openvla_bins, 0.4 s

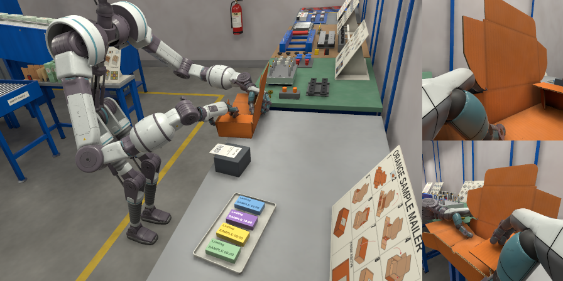R 59 -107 1499, 29 35 89, 90 -42 -13, 78, tips 21 8 154, 30 101 154, 9 111 153. L 251 -157 1657, -6 96 -28, -70 16 70, 37, tips 27 -31 153, 29 -90 155, 6 -86 154. Base. Camera 1565, -10 -85 -51

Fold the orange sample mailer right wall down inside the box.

114 132 132 92 95 123 101 129 135 127 128 123 128 128 124 127 128 128 128 128 128 128 82 128 128 128 128 128 128 128 128 128 128 128 128
